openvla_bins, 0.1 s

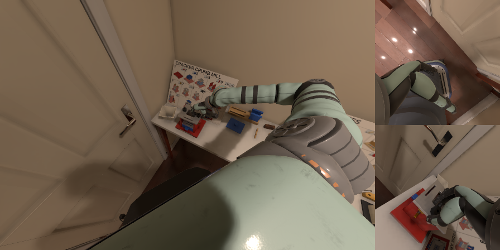R 61 -52 712, 2 55 84, -92 -32 23, 30, tips 13 18 105, 18 61 105, 3 60 105. L -261 527 784, 34 -39 85, 25 -84 -49, 81, tips 13 10 103, 18 -89 104, 3 -90 105. Base. Head -29 57. Camera 1562, 0 -54 -84

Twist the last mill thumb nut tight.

128 128 128 128 111 99 94 128 128 128 128 128 128 128 128 128 128 128 128 128 128 128 255 128 128 128 128 128 128 128 128 128 128 128 128 128 128
